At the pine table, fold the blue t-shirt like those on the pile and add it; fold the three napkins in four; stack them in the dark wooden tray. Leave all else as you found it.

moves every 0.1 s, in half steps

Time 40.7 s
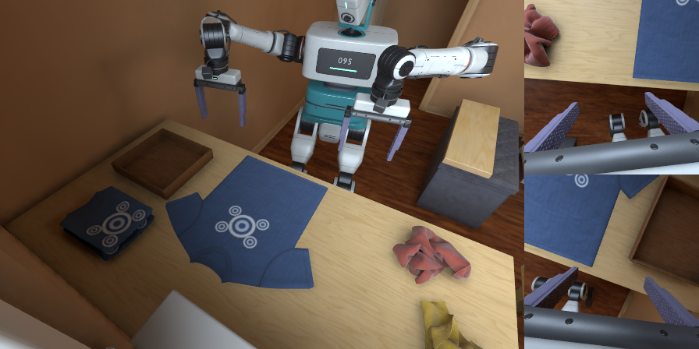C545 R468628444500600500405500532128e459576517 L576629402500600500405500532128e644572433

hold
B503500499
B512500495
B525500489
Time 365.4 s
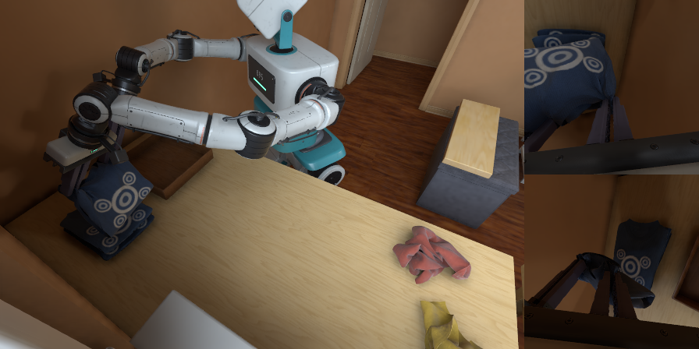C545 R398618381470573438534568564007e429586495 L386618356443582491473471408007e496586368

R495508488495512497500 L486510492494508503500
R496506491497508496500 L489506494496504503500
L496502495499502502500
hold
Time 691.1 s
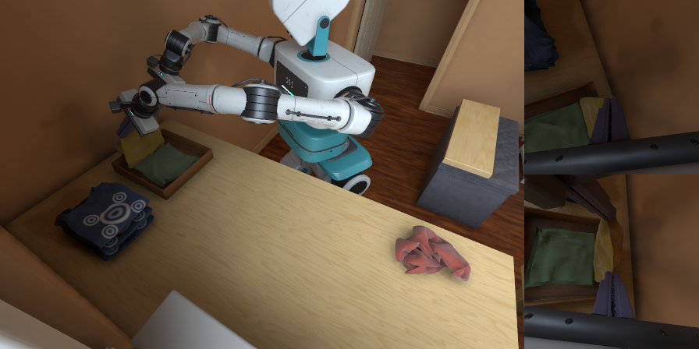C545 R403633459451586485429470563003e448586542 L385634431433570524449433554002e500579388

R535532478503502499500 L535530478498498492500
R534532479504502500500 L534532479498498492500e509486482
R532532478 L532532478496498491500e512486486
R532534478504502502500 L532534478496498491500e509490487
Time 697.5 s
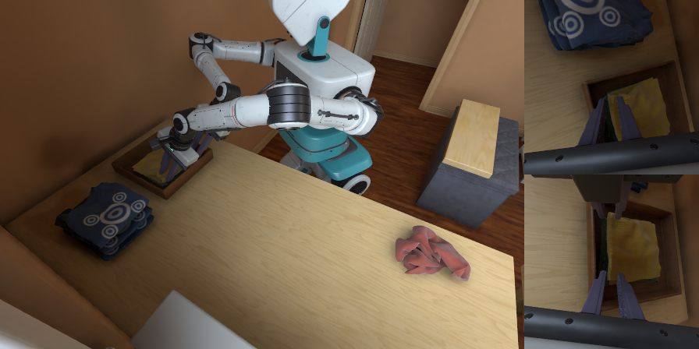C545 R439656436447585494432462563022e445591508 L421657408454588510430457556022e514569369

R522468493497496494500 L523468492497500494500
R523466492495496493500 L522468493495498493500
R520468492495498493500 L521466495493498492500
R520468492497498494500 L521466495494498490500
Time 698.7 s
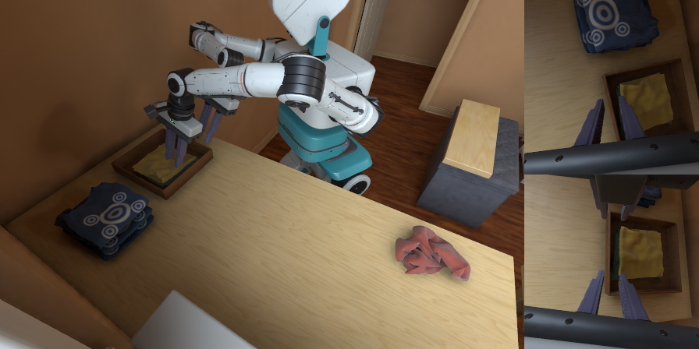C545 R451637432459590483424477561029e446583510 L433638404469595498422476557029e519558373

hold
R500502500500500500500
hold
R500500500 B500500501
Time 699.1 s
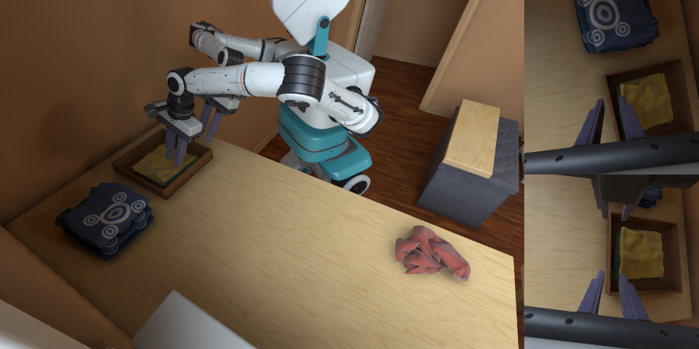C545 R451637432460590483424477561029e446583511 L433638404470595498422476557029e519558373

L500500500 B500500505
B500500513
B500500524
R501500498 L501500498 B500500534
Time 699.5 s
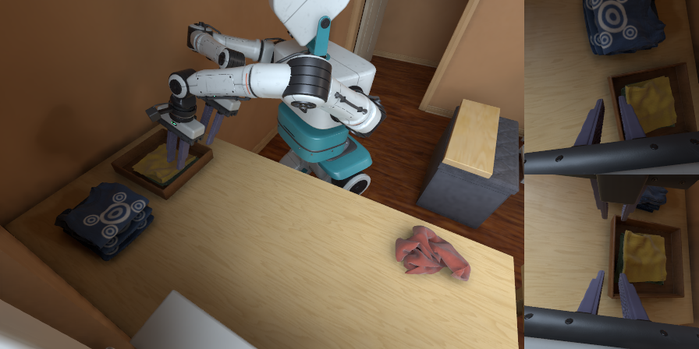C545 R453637428460590481422478558029e444583506 L435638399470595497419476554029e523558372

B500500542
L501500498 B500500550
L501500498 B500500557
R501500498 B500500564
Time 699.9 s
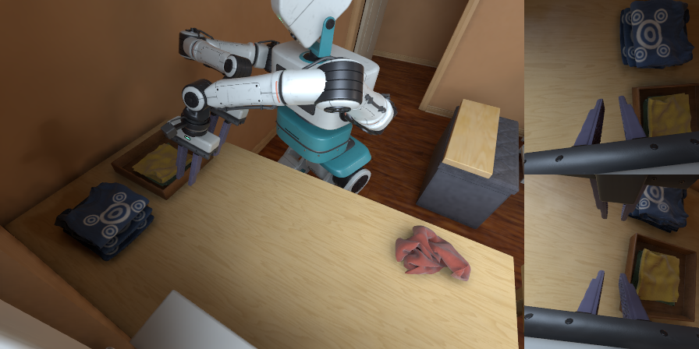C545 R461637412464590475414477545029e440583489 L448638381471595492412476541029e539558367

B500500569
B500500573
L503500499 B500500576
L503500499500498500500 B500500578
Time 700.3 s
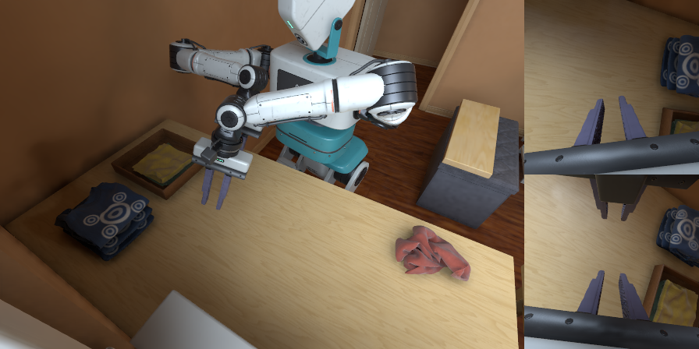C545 R476637392470590468406477525029e439583462 L471638359473595486405476521029e563558366

B500500578
B500500577
B500500576
B500500573
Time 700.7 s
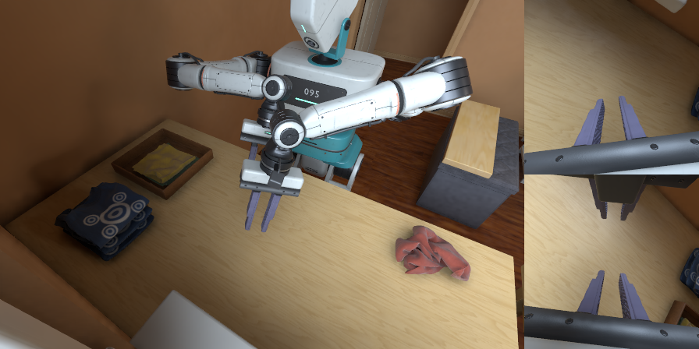C545 R495637377477590462403477504029e445583434 L497638343477595480403476499029e588558370

B500500568
B500500562
L497500501 B500500556
B500500549
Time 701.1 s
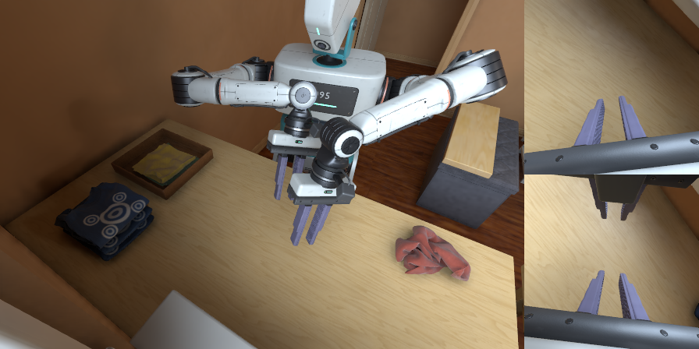C545 R517637365486590458404477482029e454583413 L527638333482595476406476477029e607558378

B500500540
B500500531
R497500501 B500500522
L497500501 B500500513
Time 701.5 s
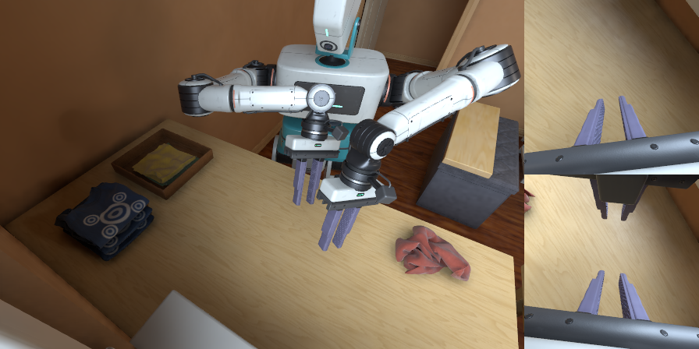C545 R528637362491590457407477473029e461583403 L541638331484595474408476468029e616558384

L497500501500502500500
hold
hold
hold
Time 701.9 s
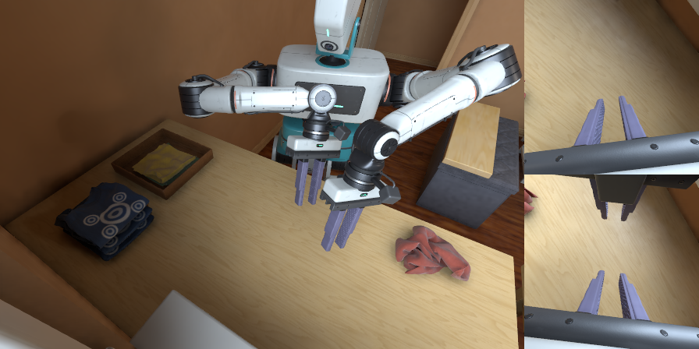C545 R529637362491590457407477472029e461583402 L542638331484595474408476468029e616558384

R507502499 L510500498501494498500
R517502498501498498503 L522502493503488499503
R530504495503496495500 L537504490505482498500
R538508493504494493504 L552506487508474498504
